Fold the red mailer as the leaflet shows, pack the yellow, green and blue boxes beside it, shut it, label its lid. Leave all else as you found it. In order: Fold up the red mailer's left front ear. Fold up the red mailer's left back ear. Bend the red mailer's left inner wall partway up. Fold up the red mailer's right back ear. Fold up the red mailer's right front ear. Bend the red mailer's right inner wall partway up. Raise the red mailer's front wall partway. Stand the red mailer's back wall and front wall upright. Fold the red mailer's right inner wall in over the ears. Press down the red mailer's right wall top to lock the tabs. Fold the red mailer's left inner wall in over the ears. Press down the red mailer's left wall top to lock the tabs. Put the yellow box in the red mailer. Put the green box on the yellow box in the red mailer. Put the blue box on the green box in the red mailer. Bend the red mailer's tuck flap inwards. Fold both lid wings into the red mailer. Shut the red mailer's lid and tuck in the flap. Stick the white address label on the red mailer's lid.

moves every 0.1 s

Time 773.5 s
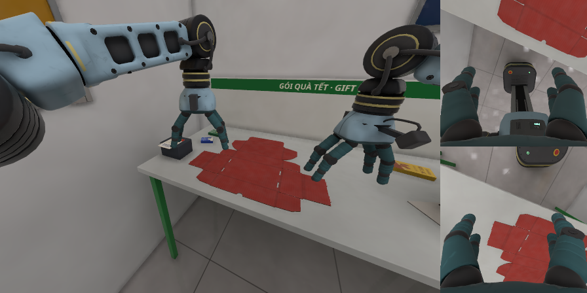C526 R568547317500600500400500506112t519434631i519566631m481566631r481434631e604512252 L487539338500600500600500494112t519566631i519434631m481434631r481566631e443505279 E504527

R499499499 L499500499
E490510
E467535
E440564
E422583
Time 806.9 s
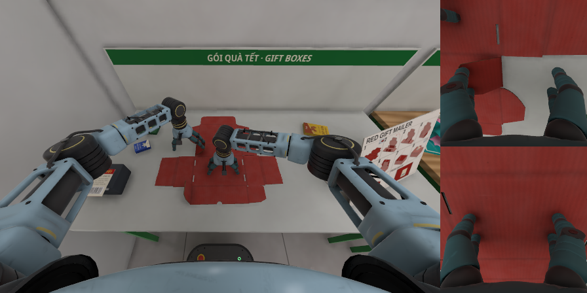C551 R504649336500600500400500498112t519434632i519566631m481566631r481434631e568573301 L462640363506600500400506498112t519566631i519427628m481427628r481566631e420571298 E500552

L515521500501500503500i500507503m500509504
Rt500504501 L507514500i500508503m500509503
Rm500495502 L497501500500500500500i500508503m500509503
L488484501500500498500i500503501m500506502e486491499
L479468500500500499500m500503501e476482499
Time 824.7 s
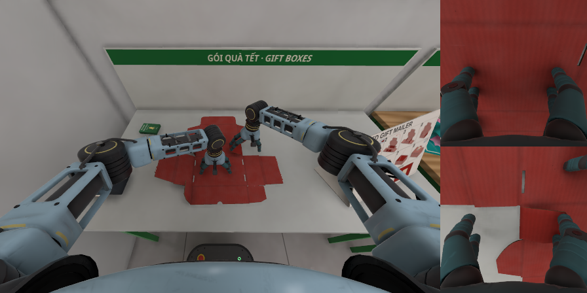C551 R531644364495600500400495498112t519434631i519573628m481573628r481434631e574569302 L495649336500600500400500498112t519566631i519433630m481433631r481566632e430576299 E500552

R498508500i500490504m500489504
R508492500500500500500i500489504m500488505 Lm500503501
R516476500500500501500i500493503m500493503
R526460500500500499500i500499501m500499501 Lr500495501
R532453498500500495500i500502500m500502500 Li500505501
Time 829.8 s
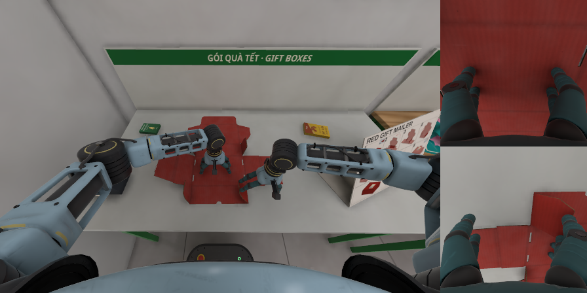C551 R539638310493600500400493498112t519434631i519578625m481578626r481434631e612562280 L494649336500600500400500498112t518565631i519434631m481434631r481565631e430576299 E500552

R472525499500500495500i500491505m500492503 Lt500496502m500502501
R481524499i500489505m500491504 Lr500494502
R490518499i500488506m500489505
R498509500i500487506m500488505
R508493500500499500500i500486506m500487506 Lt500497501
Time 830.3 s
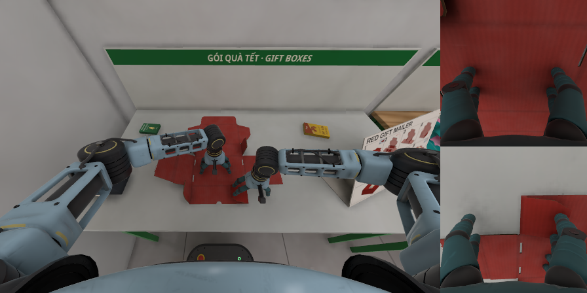C551 R533645310496600500400496498112t519434631i519568631m481568630r481434631e604567287 L494649336500600500400500498112t518565631i519434631m481434631r481565631e430576299 E500552

R516476501500499501500i500490504m500495503
R525460501500500499500i500493503m500500501 Lr500495502
R533453502500500494500i500498501
R537460507500500489500i500504498m500502499
R540473514500500485500 Li500502501m500501500
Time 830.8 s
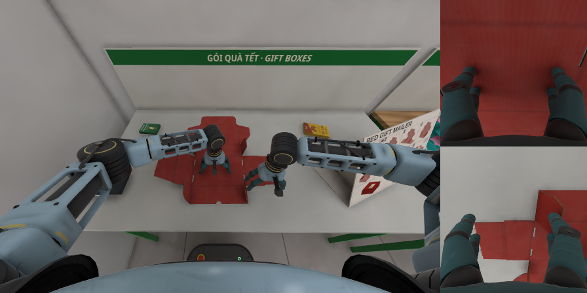C551 R544630311503600501400503498112t519434631i519562633m481566631r481434631e611560282 L494649336500600500400500498112t518566631i519435631m481434632r481566631e430576299 E500552

R548484524500500481500i500505498e501486501
R557492532500500479500e500487502 Lt500497501
R565503538500500483500
R568514542
R568522543 Lr500495502
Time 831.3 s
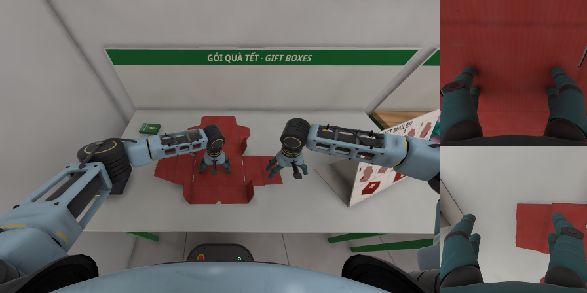C551 R569630325523597500403523498112t519434631i519566631m481566631r481434631e613556280 L494649336500600500400500498112t518566631i519434631m481434631r481566631e430576299 E500552

R565526542
R556524536
R545520530
R529513519 Lt501497502i500501501
R515506510
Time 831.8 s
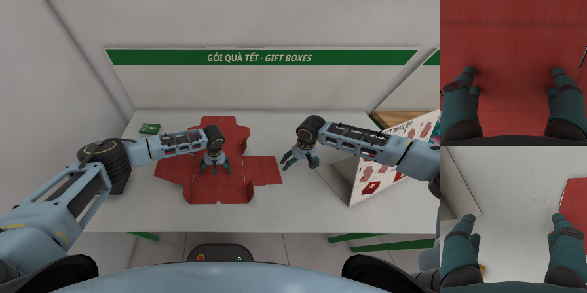C551 R588638338524597500403524498112t519434631i519566631m481566631r481434631e614558278 L494649336500600500400500498112t519566631i519435632m481435631r481566631e429576299 E500552

Lm500500501
Lt500497501
Li500501500m500499500
hold
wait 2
R498501501
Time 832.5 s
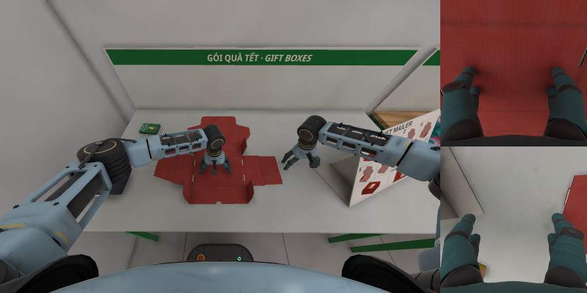C551 R589638338525597501403525498112t519434631i519566631m481566631r481434631e614558278 L494649336500600500400500498112t519566631i519434631m481434631r481566631e430576299 E500552

Lm500500499
hold
Lt500498501i500501500
Li500501500
Li500501500
Li500500501
R499505499
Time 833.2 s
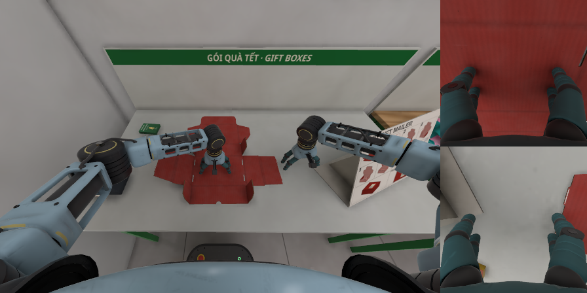C551 R589639339525597501403525498112t519434631i519566631m481566631r481434631e614558278 L494649336500600500400500498112t519566631i519434631m481434631r481566631e430576299 E500552

R497516497499501500500
R497522496 Lm500499501
R497521497
R496514499 Lt500497500i500500499r500495501
R494507500 L499509499500500500500
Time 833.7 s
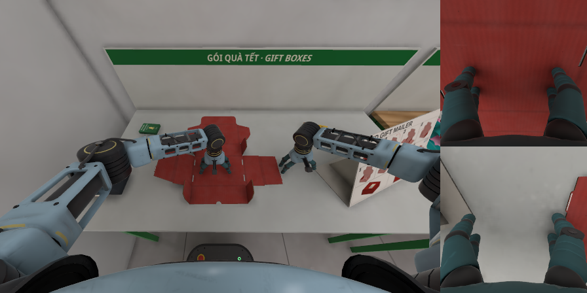C551 R588645338524597500403524498112t519434631i519566631m481566631r481434631e613561279 L494649336500600500400500498112t519566631i519434632m481434631r481566631e430576299 E500552

R492503500e497498504
R490503500m500501500
R491502500 Lr500496502
Rm500502499 Lt500498501
R496501500500500499500i500504498m500504498 Li500500501
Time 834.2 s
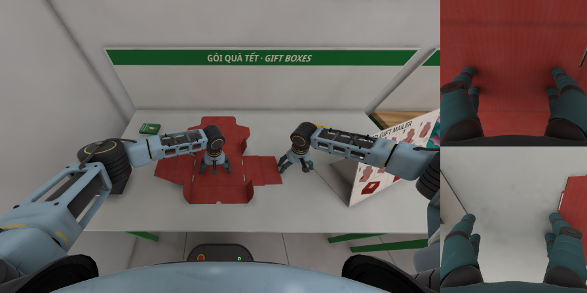C551 R585645338524597500403524499112t519434631i519562633m481562633r481434631e612561281 L494649337500600501400500498112t519566630i519434631m481434631r481566631e430576299 E500552

R497501500m500506498 Lt500498502m500500499
R497500500i500507497m500507497
R497498500i500508497m500508497 Lm500500499
R497496500i500508497m500509497
R497492500500500500500i500509497m500509497
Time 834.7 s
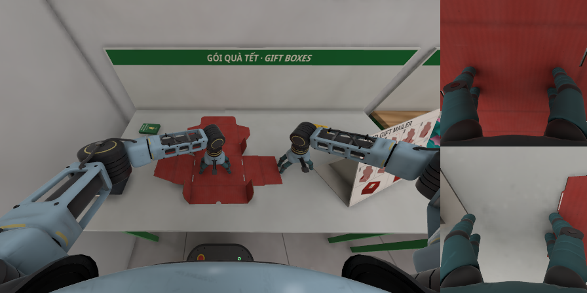C551 R585645338524597500403524499112t519434631i519562632m481562632r481434631e611560281 L494649336500600500400500498112t519567631i519434631m481434631r481567631e429576299 E500552

R496488500500500504500i500509496m500510496 Lt500496501
R495486500500500510500i500510496
R493483500500500514500m500511495
R488481500500500515500i500512496
R483478500500500515500i500513495m500513494 Lr500494503
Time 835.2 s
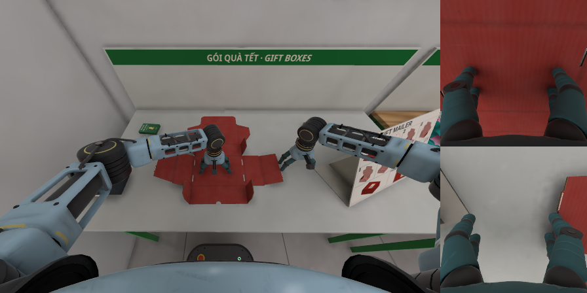C551 R584639337513599500401513499111t519434631i519561633m481562633r481434631e614558277 L494649336500600500400500498112t519566631i519434631m481434631r481567631e429576299 E500552

R478477500500500514500i500514494m500514494 Lm500499501
R473474500500500513500i500515493m500515493
R470471500500500510500i500516492m500515493 Li500499499
R466469500500500508500i500510495m500509496 Lr500494502
R464466501500500507500i500497501m500496502
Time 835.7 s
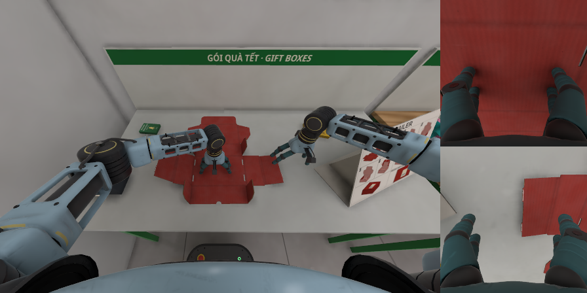C551 R574628337496600500400496499112t519434631i519575627m481575627r481434631e617556275 L494649336500600500400500498112t519566631i519433631m481433631r481566632e430576299 E500552

R458468500500500506500i500492504m500492504
R452471500i500492504m500491504e488490518 Lm500501500
R451476500i500494503e484491522
R456483500499500500500i500497501
R469491500 Lt500497502i500500501m500501500
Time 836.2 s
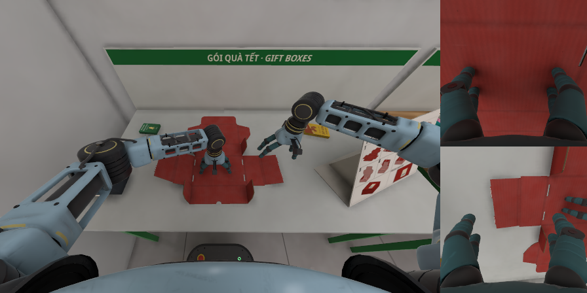C551 R555617337491600500400491499112t519434631i519567631m481567631r481434631e612553282 L494649336500600501400500498112t519566631i519433630m481433631r481566631e430576299 E500552

R484496500 Lr500495501
R509500500
R538502500
R550498500500500497500 Lt500497501i500501500m500502500
R544488500500500493500
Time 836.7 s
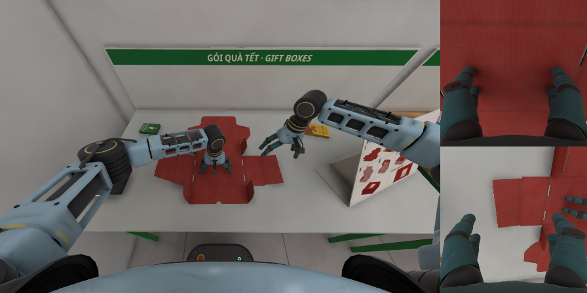C551 R558616337492600500400492499112t519434631i519566631m481566631r481434631e614553279 L494649336500600500400500498112t519566632i519433631m481433631r481565631e430576299 E500552

R526483500500500491500 Lr500496502
R511487501 Lt500497501m500501501
R504494501500500496500
hold
R500500500 Lm500502501
